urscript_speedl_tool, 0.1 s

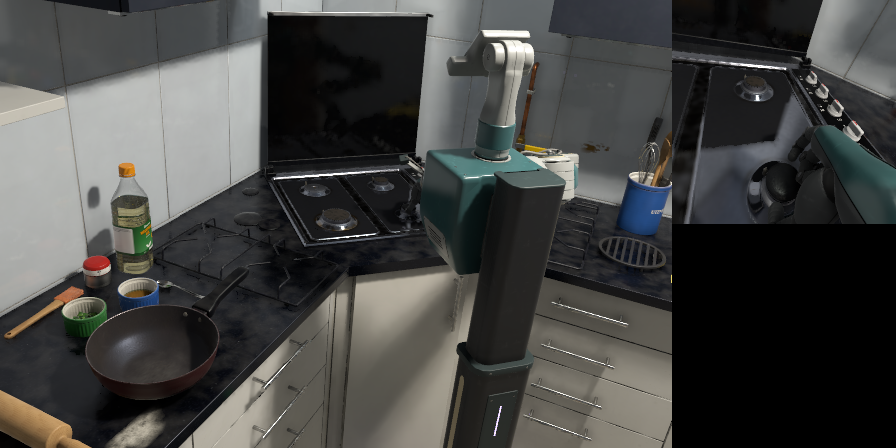R 270 829 1792, -35 93 11, 28 0 96, 34, tips 15 13 110, 15 81 110, 7 44 69, -10 40 61, -22 40 55. Base. Camera 1751, 2 45 89, 100 -6 0

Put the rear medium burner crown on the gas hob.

speedl(in_tool([0.010, -0.007, -0.033, 0.00, 0.00, 0.00]), a=5)
rq_move(166)
set_thumb([0.000, 0.000, 0.000])
set_index([0.000, 0.000, 0.000])
set_middle([0.000, 0.000, 0.000])
set_ring([0.000, 0.000, 0.000])
set_little([0.000, 0.000, 0.000])
set_base([0.000, 0.000, 0.00])
